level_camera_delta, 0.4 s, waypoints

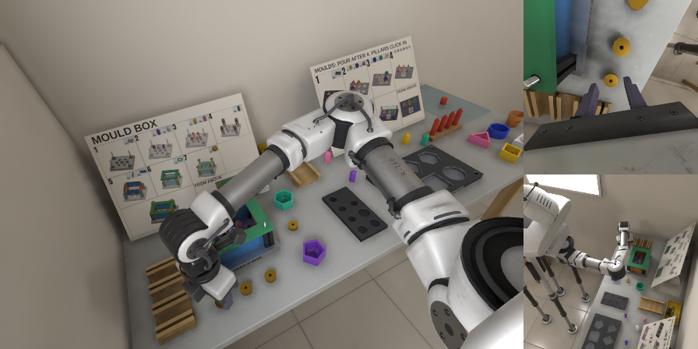R -155 557 241, 0 100 0, 82 0 -58, 45. Base. Camera 597, -7 67 74, 99 11 0

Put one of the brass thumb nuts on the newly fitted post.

R501521501 B500500500
